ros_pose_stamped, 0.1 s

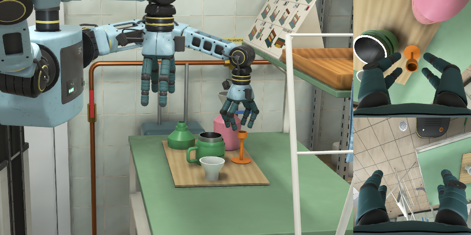R 391 -280 361, 0 0 -100, 0 100 0, 112, tips 19 -66 131, 19 66 131, -19 66 131, -19 -66 131. L 556 350 131, 0 1 -100, 79 61 0, 43, tips 18 30 131, 19 -29 131, -19 -30 131, -19 30 131. Base. Camera 578 -1491 632, -12 96 -26, 99 13 2
right_pose: {position: {x: 0.3910, y: -0.2799, z: 0.3613}, orientation: {x: 0.000, y: -1.000, z: 0.000, w: 0.001}}
right_gripper: {position: 0.1117}
right_thumb: {thumb_x: 0.0186, thumb_y: -0.0658, thumb_z: 0.1312}
right_index: {index_x: 0.0186, index_y: 0.0657, index_z: 0.1312}
right_middle: {middle_x: -0.0186, middle_y: 0.0657, middle_z: 0.1312}
right_ring: {ring_x: -0.0186, ring_y: -0.0657, ring_z: 0.1312}
left_pose: {position: {x: 0.5559, y: 0.3497, z: 0.1310}, orientation: {x: -0.439, y: -0.898, z: -0.003, w: 0.003}}
left_gripper: {position: 0.0431}
left_thumb: {thumb_x: 0.0183, thumb_y: 0.0299, thumb_z: 0.1307}
left_index: {index_x: 0.0186, index_y: -0.0294, index_z: 0.1307}
left_middle: {middle_x: -0.0186, middle_y: -0.0295, middle_z: 0.1308}
left_ring: {ring_x: -0.0186, ring_y: 0.0297, ring_z: 0.1309}
base: {forward: 0.0000, left: 0.0000, turn_left: 0.000}

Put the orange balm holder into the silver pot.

right_pose: {position: {x: 0.3911, y: -0.2796, z: 0.3613}, orientation: {x: 0.000, y: -1.000, z: 0.000, w: 0.000}}
left_pose: {position: {x: 0.5561, y: 0.3489, z: 0.1125}, orientation: {x: -0.439, y: -0.898, z: -0.001, w: 0.000}}
left_gripper: {position: 0.0437}
left_thumb: {thumb_x: 0.0183, thumb_y: 0.0301, thumb_z: 0.1307}
left_index: {index_x: 0.0186, index_y: -0.0298, index_z: 0.1308}
left_middle: {middle_x: -0.0186, middle_y: -0.0299, middle_z: 0.1306}
left_ring: {ring_x: -0.0186, ring_y: 0.0301, ring_z: 0.1306}
base: {forward: 0.0000, left: -0.0001, turn_left: 0.000}
